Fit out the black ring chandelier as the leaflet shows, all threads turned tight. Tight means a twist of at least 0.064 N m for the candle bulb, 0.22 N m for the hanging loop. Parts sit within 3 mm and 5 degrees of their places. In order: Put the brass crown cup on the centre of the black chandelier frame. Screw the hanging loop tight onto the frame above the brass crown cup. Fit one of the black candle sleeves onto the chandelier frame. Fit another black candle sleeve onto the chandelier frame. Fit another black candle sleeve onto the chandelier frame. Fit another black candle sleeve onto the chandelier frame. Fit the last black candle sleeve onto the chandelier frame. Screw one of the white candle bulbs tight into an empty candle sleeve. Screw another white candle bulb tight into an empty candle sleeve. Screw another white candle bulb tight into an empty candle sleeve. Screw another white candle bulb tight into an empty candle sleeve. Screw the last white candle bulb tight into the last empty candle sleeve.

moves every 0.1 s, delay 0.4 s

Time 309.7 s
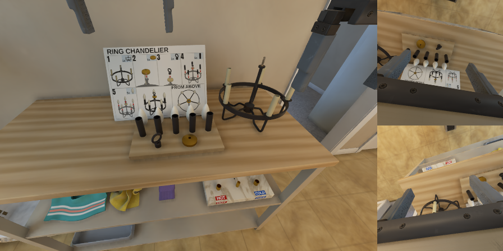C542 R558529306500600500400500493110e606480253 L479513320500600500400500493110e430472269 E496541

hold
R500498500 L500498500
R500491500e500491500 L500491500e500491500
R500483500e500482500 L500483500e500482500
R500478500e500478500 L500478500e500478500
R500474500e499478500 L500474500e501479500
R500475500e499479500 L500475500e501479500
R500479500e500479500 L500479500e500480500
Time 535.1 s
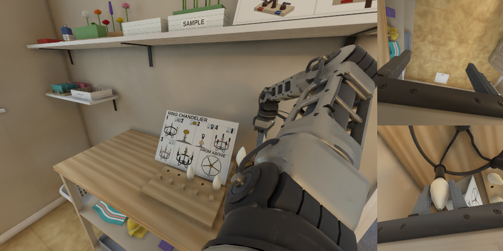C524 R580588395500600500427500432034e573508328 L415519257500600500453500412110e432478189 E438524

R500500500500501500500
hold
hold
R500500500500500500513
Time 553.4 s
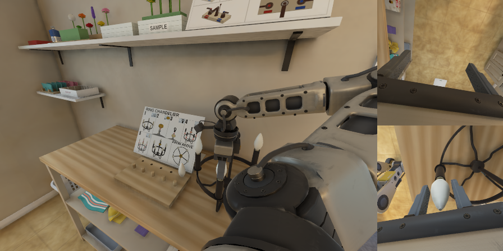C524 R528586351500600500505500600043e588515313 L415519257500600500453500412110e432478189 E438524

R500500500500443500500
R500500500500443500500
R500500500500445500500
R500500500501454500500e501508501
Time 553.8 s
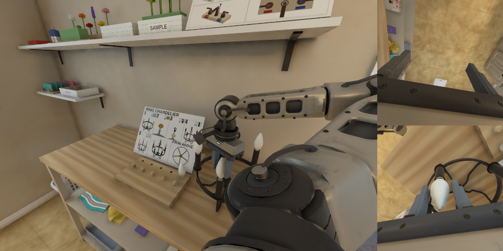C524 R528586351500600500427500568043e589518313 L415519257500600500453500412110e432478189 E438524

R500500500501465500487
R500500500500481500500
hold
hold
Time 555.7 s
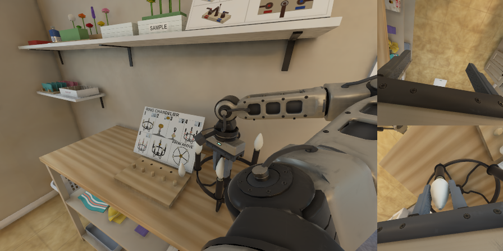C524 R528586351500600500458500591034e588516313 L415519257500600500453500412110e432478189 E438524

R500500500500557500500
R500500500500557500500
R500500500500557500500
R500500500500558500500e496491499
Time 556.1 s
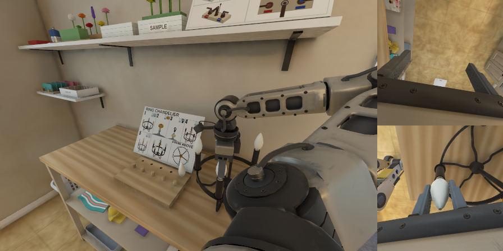C524 R528586351500600500543500590034e587512313 L415519257500600500453500412110e432478189 E438524

R500500500500558500500
R500500500500557500500
R500500500500557500500
R500500500500557500500e493488499
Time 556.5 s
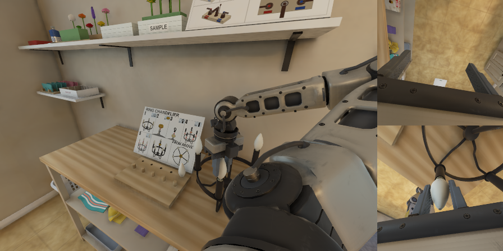C524 R528587350500600500597500525034e584507313 L415519257500600500453500412110e432478188 E438524

R500500500500557500500
R500500500500557501500
R500500500500557500500
R500500500500555500500e489486499
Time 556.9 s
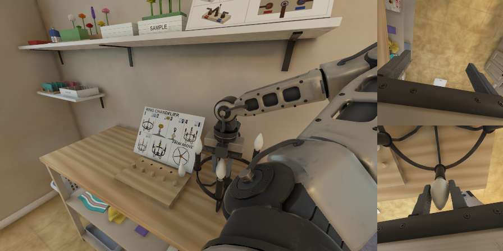C524 R528587350500600500581500441034e581502312 L415519257500600500453500412110e432478188 E438524

R500500500500546500500
R500500500500534500500
R500500500500519500500
hold
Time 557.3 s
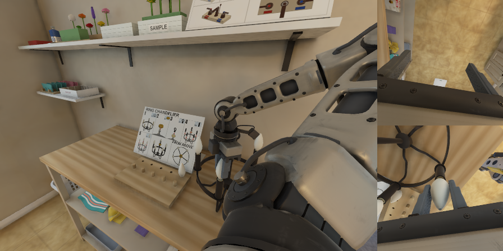C524 R528587351500600500507500400034e576495312 L415519257500600500453500412110e432478188 E438524

hold
R500500500500500500510
hold
hold
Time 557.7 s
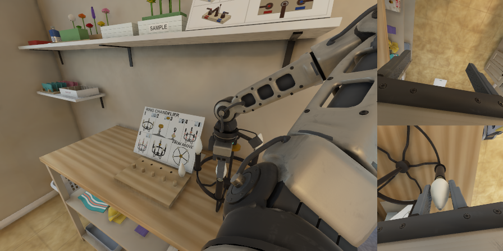C524 R528587351500600500465500406034e574492311 L415519257500600500453500412110e432478188 E438524

hold
R500500500500497500500
R500500500500486500500
R500500500500473500500
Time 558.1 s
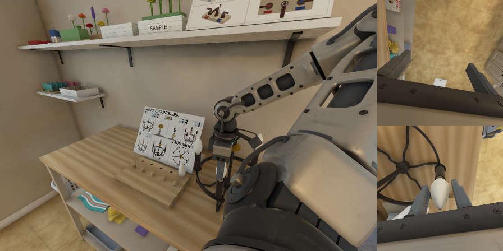C524 R528587351500600500465500406044e574492311 L415519257500600500453500412110e432478188 E438524

R500500500500459500500e512515501
R500500500500449500500
R500500501500444500500
R500501500500443500500
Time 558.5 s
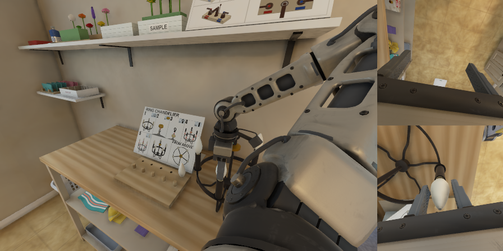C524 R528587351500600500479500402044e575494311 L415519257500600500453500412110e432478188 E438524

R500501500501443500500e510515501
R500500500501443500500
R500500499500443499500
R500500500500443499500e507513501
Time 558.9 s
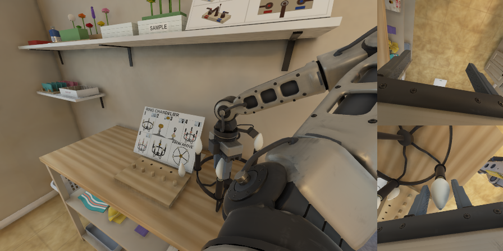C524 R528587351500600500554500416044e581501312 L415519257500600500453500412110e432478188 E438524

R500500500500443500500
R500500500500443500500
R500500500500443500500
R500500500500443500500e506512501
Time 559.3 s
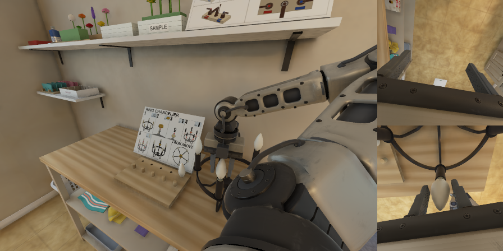C524 R528587350500600500599500488044e584507313 L415519257500600500453500412110e432478188 E438524

R500500500500443500500
R500500500500443500500
R500500500500443500500
R500500500500443500500e504511501
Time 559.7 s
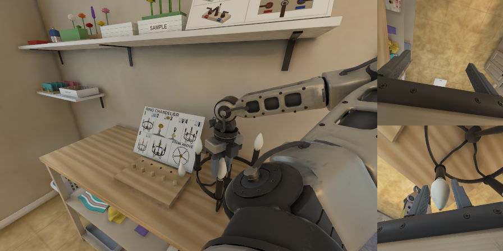C524 R528587351500600500573500568044e586512313 L415519257500600500453500412110e432478189 E438524

R500500500500443500500
R500500500500443500500
R500500500500443500500
R500500500500443500500e502509501
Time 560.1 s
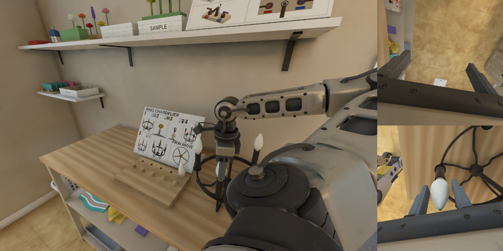C524 R528587351500600500494500600044e588516313 L415519257500600500453500412110e432478188 E438524

R500500500501443500500
R500500500501444500500
R500500500500454499500
R500500500500466499487e501506502
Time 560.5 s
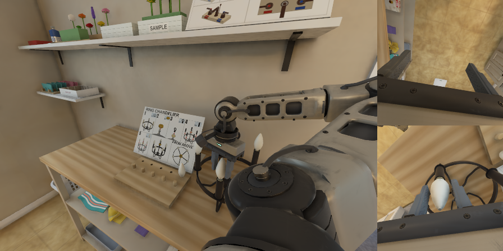C524 R528587351500600500420500560044e589519314 L415519257500600500453500412110e432478188 E438524

R500500500500481500500
hold
R500500500
hold
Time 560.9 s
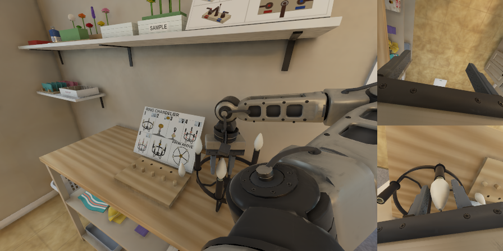C524 R528587351500600501401500488044e590522314 L415519257500600500453500412110e432478189 E438524

R500500500500500500497
hold
hold
R500500500500513500500
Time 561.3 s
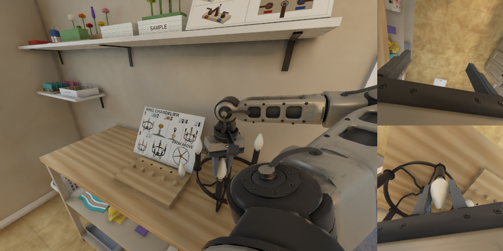C524 R528587351500600501403500477033e590522314 L415519257500600500453500412110e432478188 E438524

R500500500500529500500
R500500500500542500500
R500500500500552500500e500496499
R500500500500556501500
R500500500500557501500
R500500500500557500500
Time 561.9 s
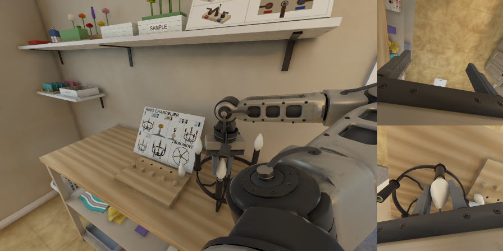C524 R528587351500600501401500516033e589520314 L415519257500600500453500412110e432478188 E438524

R500500500500557500500e497493500
R500500500500557500500
R500500500500557500500
R500500500500557500500e498492499
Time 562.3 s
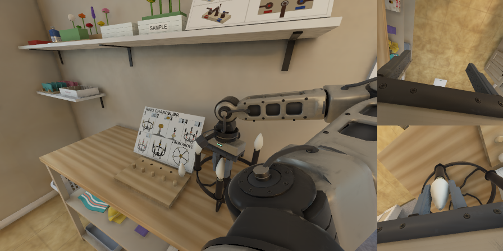C524 R528587351500600500449500586033e588517313 L415519257500600500453500412110e432478188 E438524

R500500500500558501500
R500500500500558501500
R500500500500557500500e496491500
R500500500500557500500
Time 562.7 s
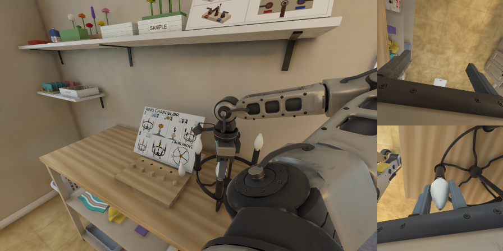C524 R528587351500600500533500594033e587514313 L415519257500600500453500412110e432478189 E438524

R500500500500557500500
R500500500499557500500
R500500500500557500500e495491499
R500501501500557500500
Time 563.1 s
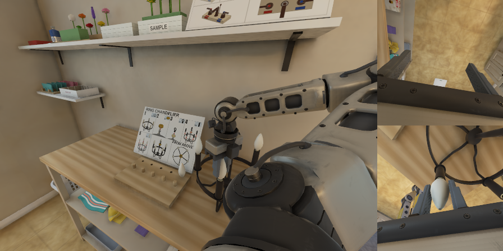C524 R528587350500600501594500535033e585509313 L415519257500600500453500412110e432478188 E438524

R500501501500557500500
R500501500500557500500
R500501500500557500500
R500501500500557500500e491487499
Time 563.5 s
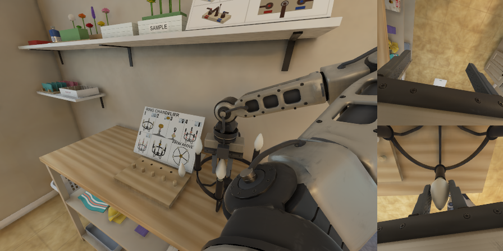C524 R528587351500600500587500450033e583504313 L415519257500600500453500412110e432478189 E438524

R500501500500555500500
R500501500500546500500
R500500500500534500500
R500500500500519500500
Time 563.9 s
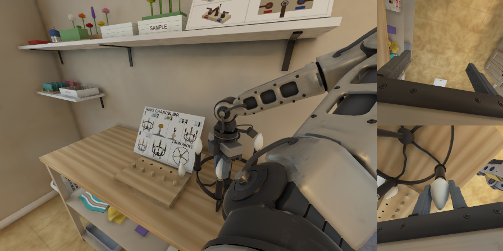C524 R528587351500600500518500402033e578498312 L415519257500600500453500412110e432478189 E438524

hold
hold
R500500500500500500510
hold
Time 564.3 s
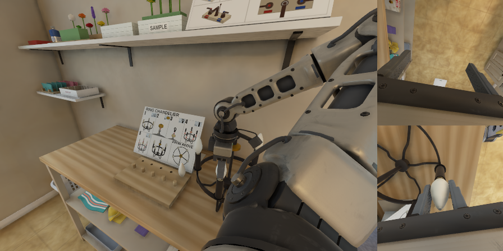C524 R528587351500600500465500406033e575493312 L415519257500600500453500412110e432478189 E438524

hold
hold
R500500500500498500500
R500500500500487500500
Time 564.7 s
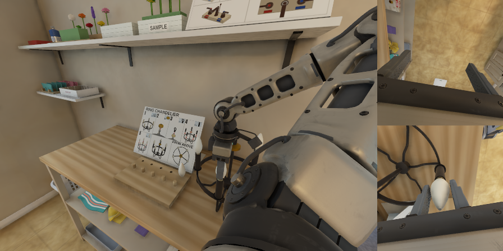C524 R528587351500600500465500406043e575493312 L415519257500600500453500412110e432478189 E438524

R500500500500474500500e509510501
R500500500500460500500
R500501501500450500500
R500501500500447500500
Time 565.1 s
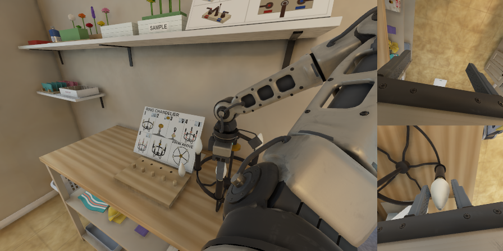C524 R528587351500600500473500404043e575494312 L415519257500600500453500412110e432478189 E438524

R500500500500446500500e510515501
R501500500500446500500
R501500500500446500500
R500500500501445500500
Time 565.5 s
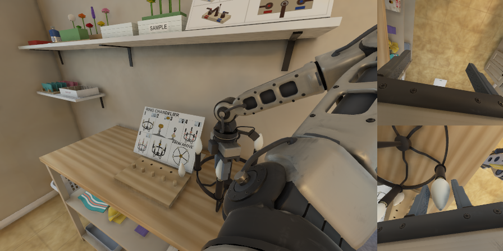C524 R528588351500600500541500409043e580500312 L415519257500600500453500412110e432478188 E438524

R499500500501445500500e507513501
R500500500500446499500
R500500500500446499500
R500500500500446500500
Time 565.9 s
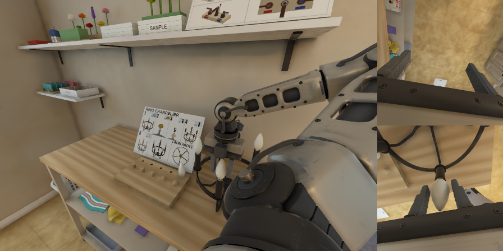C524 R528588351500600500595501470043e583505312 L415519257500600500453500412110e432478188 E438524

R500500500500445500500e506512500
R500500500500445500500
R500500500500446500500
R500500500500446500500
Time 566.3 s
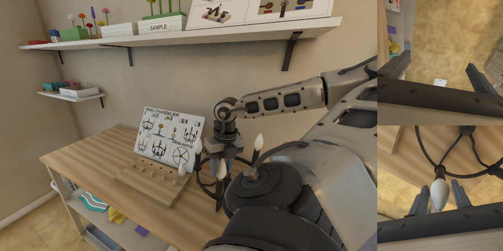C524 R528588351500600500587500550043e585510313 L415519257500600500453500412110e432478188 E438524

R500500500500445500500e504510501
R500500500500445500500
R500500500500446500500
R500500500500446500500
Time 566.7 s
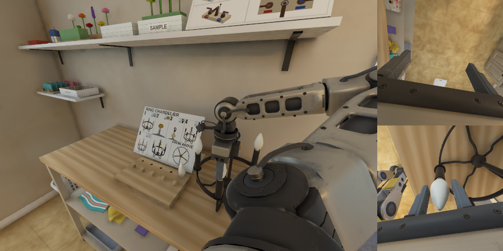C524 R528588351500600500521500598043e587514313 L415519257500600500453500412110e432478188 E438524

R500500500500446500500e502510501
R500500500500446500500
R500500500500445500500
R500500500500445499500
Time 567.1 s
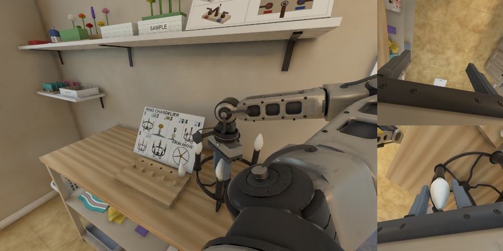C524 R528588351500600500441500581043e588518314 L415519257500600500453500412110e432478188 E438524

R500500500500446499500e502508502
R500500500500446500500
R500500500500447500500
R500500500500456500500
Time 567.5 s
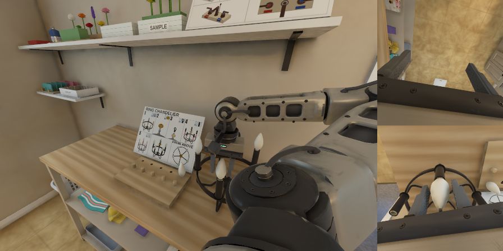C524 R528587351500600500401500511043e589520314 L415519257500600500453500412110e432478189 E438524

R500500500500467500487
R500500500500482500500
hold
hold
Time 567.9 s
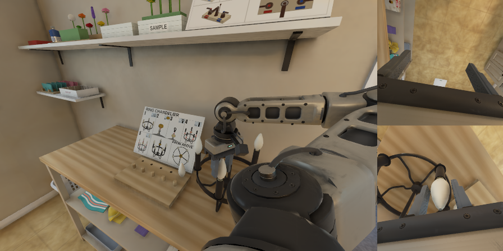C524 R528588351500600500421500439043e590523314 L415519257500600500453500412110e432478189 E438524

R500500500500500500496
hold
hold
R500500500500513500500e501502500
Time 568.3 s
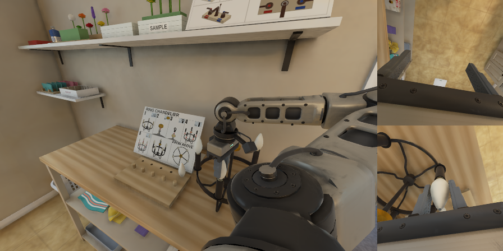C524 R528588351500600500432500427033e590523314 L415519257500600500453500412110e432478188 E438524

R500500500500528500500
R500500500500542500500
R500500500500551500500
R500500500500555500500e500497499
R500500500500556500500
R500500500500556500500
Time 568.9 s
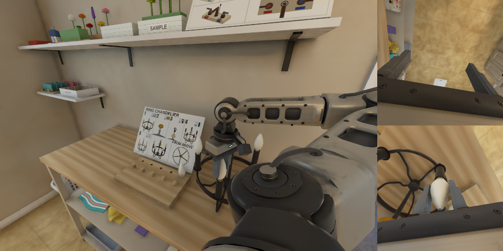C524 R528588351500600500409500458033e590523314 L415519257500600500453500412110e432478188 E438524

R500500500500557501500
R500500500500557500500e499494499
R500500500500556500500
R500500500500556500500
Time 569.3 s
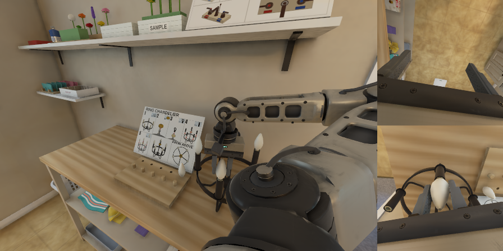C524 R528588351500600500409500540033e589520314 L415519257500600500453500412110e432478188 E438524

R500500500500556500500e498493499
R500500500500556500500
R500501500500556500500
R500501500500557500500e497492499
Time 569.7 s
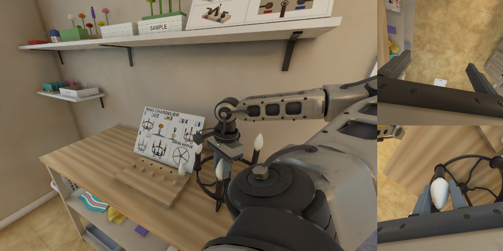C524 R528588351500600500472500596033e588516314 L415519257500600500453500412110e432478188 E438524

R500501501500557500500
R500501501500556500500
R500501501500556500500e496491500
R500501501500556500500
